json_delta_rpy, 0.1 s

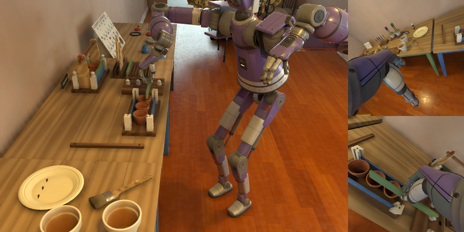R 490 -189 951, -8 11 -99, 84 -53 -13, 3, tips 16 39 125, 21 57 124, 4 56 122, -12 64 121. L 343 442 1192, 0 0 -100, -100 0 0, 96, tips 15 12 123, 21 -106 124, 4 -106 125, -13 -107 122. Base. Camera 1213 1106 1663, -48 -70 -53, -83 55 1

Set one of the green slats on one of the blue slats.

{"right": {"position": {"x": 9.5, "y": 22.0, "z": -0.9}, "rotation": {"roll": 0.4, "pitch": 0.1, "yaw": -0.1}, "grip": 0.00}}
